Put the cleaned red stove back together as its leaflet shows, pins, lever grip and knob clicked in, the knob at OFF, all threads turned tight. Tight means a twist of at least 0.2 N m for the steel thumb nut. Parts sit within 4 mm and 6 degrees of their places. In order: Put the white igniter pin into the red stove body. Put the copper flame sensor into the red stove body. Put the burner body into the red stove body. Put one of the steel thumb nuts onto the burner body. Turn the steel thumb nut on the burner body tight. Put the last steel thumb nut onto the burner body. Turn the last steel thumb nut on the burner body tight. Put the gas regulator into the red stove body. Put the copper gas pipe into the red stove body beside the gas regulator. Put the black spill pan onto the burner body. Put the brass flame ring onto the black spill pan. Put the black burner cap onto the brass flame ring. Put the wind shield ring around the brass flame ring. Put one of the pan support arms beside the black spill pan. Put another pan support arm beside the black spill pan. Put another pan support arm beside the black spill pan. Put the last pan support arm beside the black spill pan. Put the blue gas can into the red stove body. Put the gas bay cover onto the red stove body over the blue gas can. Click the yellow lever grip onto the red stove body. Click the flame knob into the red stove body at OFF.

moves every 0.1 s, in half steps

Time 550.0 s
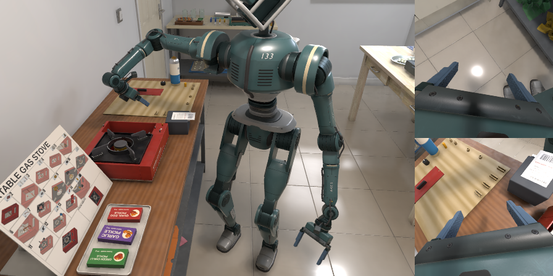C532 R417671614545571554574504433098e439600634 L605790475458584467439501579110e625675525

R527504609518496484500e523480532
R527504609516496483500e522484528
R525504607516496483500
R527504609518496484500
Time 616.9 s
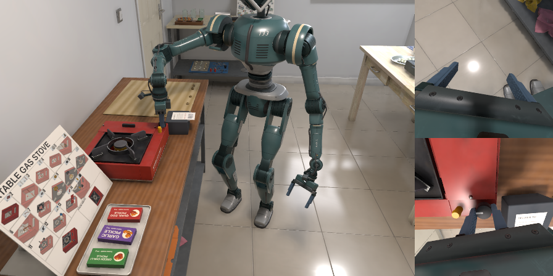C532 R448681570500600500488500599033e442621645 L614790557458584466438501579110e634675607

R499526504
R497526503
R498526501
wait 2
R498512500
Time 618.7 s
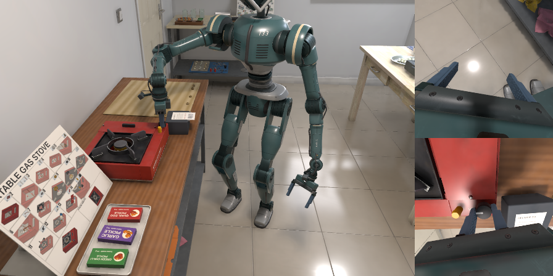C532 R448681570500600500488500599033e442621645 L614789557458584466438501579110e634675607

hold
R498508501
R498504501500500500510
R498502500500500500509
R500500500
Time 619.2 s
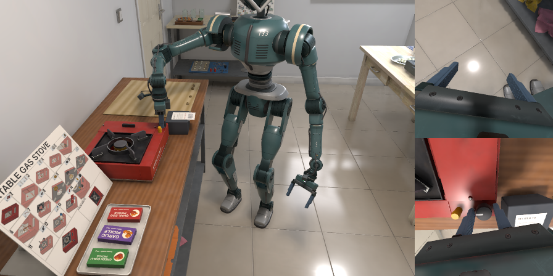C532 R448682570501600500488500599042e442621645 L614790557458584466438501579110e634675607

hold
hold
hold
R500490500
R500480500
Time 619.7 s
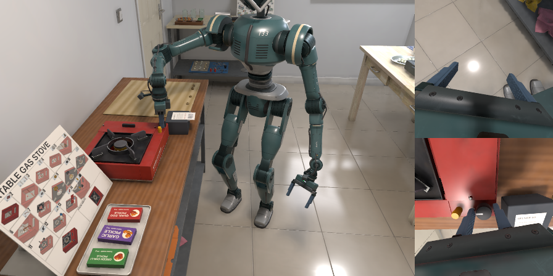C532 R448681570501600500488500599042e442621645 L614790557458584466438501579110e634675607

R500474500
R500478500
R500486500
R500494500500500502500
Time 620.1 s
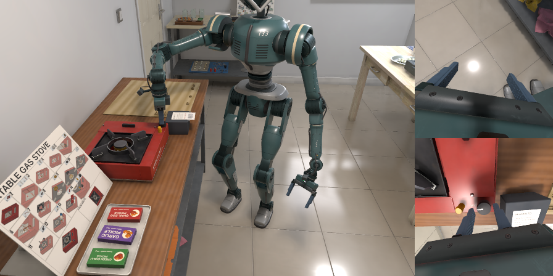C532 R448676570501600500488500599042e442619645 L614790557458584466438501579110e634675607

hold
hold
hold
R500502500500500500460
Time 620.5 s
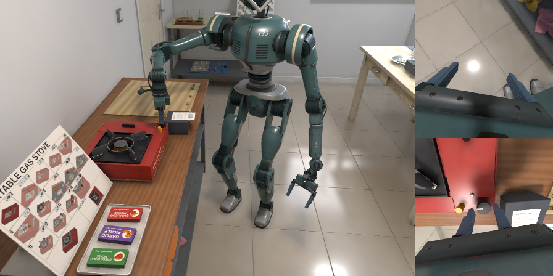C532 R448676570500600500488500599042e441619645 L614790557458584466438501579110e634675607

hold
hold
hold
hold
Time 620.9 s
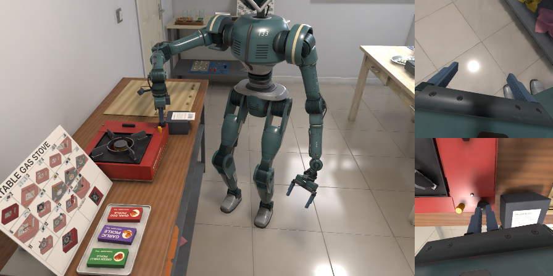C532 R448676570500600500488500599007e441619645 L614790557458584466438501579110e634675607

hold
hold
hold
R500502500
R500506500
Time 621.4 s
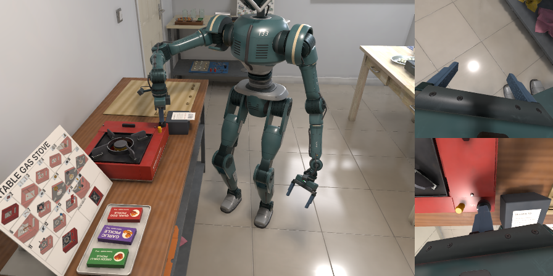C532 R448676570500600500488500599000e441619645 L614790557458584466438501579110e634675607

R500512500
R500514500
R500510500
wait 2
R500516500
